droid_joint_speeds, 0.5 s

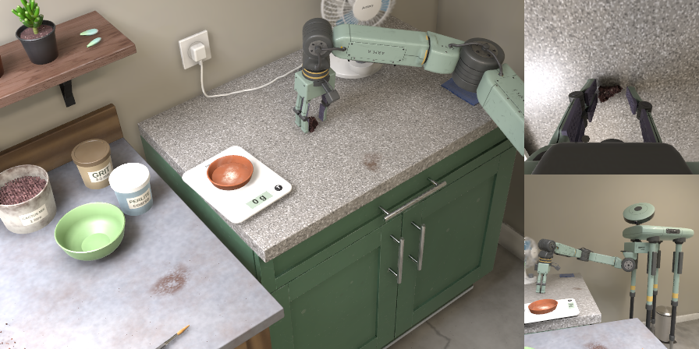R joints 22 100 -81 75 -90 97 -123, 835 162 26, 14 -1 -99, -7 -100 0, 49. Torso joints 580. Camera -299 999 1089, 65 -38 -66, -57 -82 -8

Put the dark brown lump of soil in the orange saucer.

[0.00, -0.01, -0.01, 0.00, 0.00, -0.01, 0.00, 0.73, 0.000]
